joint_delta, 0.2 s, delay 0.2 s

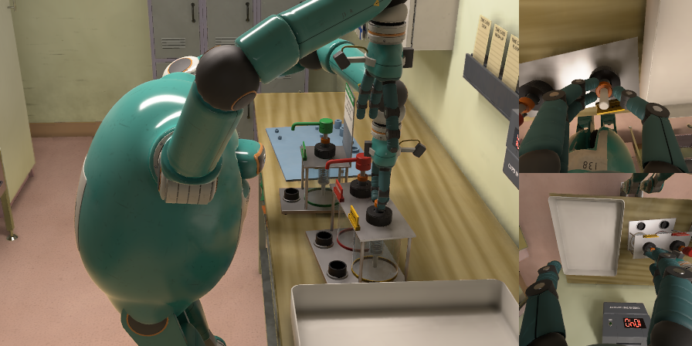R joints 4 139 33 86 139 -107 -67, 342 -352 449, 0 0 -100, 0 100 0, 126, tips 0 -75 146, 12 74 147, -12 74 147. L joints 123 14 -86 68 -67 83 -27, 427 -148 196, 0 -1 -100, -24 -97 1, 20, tips 0 19 145, 12 -17 147, -12 -19 147. Torso joints 471. Base. Camera 1 -1374 868, 12 89 -43, 99 -13 0

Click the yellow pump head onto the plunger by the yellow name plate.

L500500500500500500500510t500505500i500495500m500497500 B500500500
